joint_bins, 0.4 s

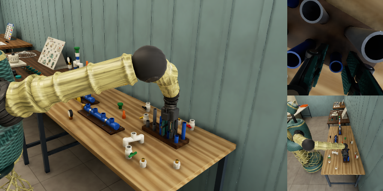R joints 125 53 29 95 -69 -58 24, 747 -483 56, 0 0 -100, 2 -100 0, 37. Torso joints 540. Base. Camera -258 -1084 720, 74 57 -36, 62 -78 3

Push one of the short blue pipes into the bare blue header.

126 127 127 127 128 131 128 85 128 128 128 128
